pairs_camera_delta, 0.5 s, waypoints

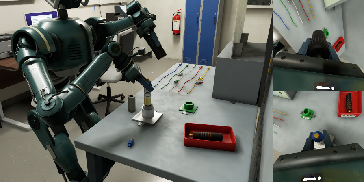R 52 -17 960, 70 64 33, 9 38 -92, 27. L 93 -220 1165, 51 86 6, 34 -14 -93, 49. Base. Camera 494, -1 -92 -38

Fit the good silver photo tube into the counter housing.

R: position x=+0 y=+7 z=+3 rotation rx=+0.0 ry=+0.0 rz=-0.1 grip=-5 | L: position x=+0 y=+0 z=+0 grip=-14 | base forward=-1 left=+0 turn_left=+0.0
